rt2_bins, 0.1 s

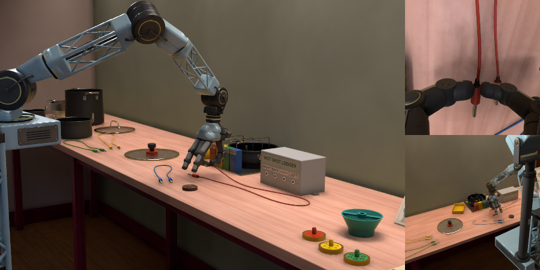R 779 -177 46, -8 -1 -100, -100 -1 8, 6, tips 0 -10 156, 30 104 172, 0 20 159, -30 104 172. Camera -657 -1929 559, 61 77 -17, 78 -62 0

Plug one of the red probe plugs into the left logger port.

0 126 112 135 128 128 109 255 128 128 128 128 128 128 128 128 128 128 128 128
